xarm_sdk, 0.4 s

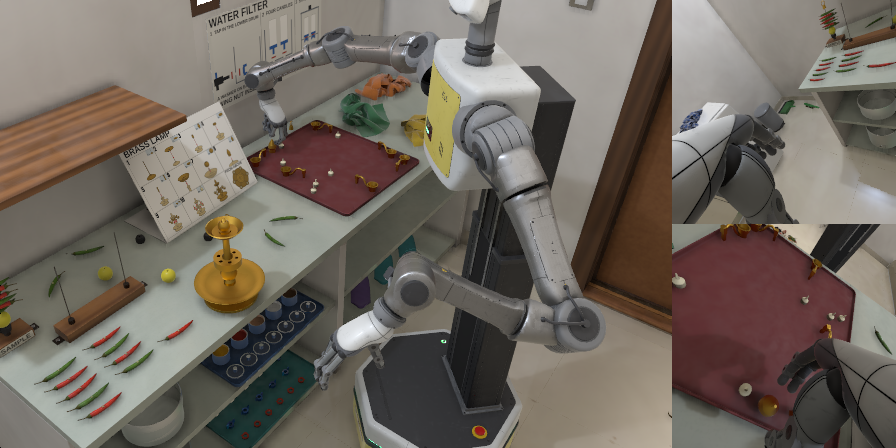R 487 -738 79, 22 -30 -93, -54 75 -37, 55, tips 13 15 134, 25 87 135, 6 86 135, -11 43 71. L 421 499 224, 0 0 -100, -99 -17 0, 104, tips 9 10 133, 25 -112 135, 7 -113 135, -11 -113 131. Base. Camera 601 1301 1189, -14 -79 -60, -99 16 2
right.set_servo_cartesian([486.7, -738.2, 79.3, -158.1, 0.2, -144.2])
right.set_gripper_position(453)
right.move_thumb(12.8, 15.2, 133.7)
right.move_index(25.5, 87.1, 135.3)
right.move_middle(6.5, 86.2, 135.2)
right.move_ring(-10.8, 43.4, 71.4)
left.set_servo_cartesian([421.1, 498.8, 224.4, -180.0, 0.1, -80.2])
left.set_gripper_position(850)
left.move_thumb(8.8, 10.0, 133.1)
left.move_index(24.9, -112.4, 134.9)
left.move_middle(6.5, -112.6, 135.3)
left.move_ring(-11.4, -113.3, 131.3)
base.move(0.0, 0.0, 0.0)

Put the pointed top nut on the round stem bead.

right.set_servo_cartesian([486.3, -737.6, 67.1, -158.1, 0.2, -144.2])
right.set_gripper_position(402)
right.move_thumb(13.3, 19.2, 133.7)
right.move_index(25.5, 83.1, 135.3)
right.move_middle(6.5, 82.2, 135.2)
right.move_ring(-10.8, 43.9, 71.2)
left.set_servo_cartesian([421.1, 498.9, 224.3, -180.0, 0.0, -80.2])
base.move(0.1, 0.0, 0.0)
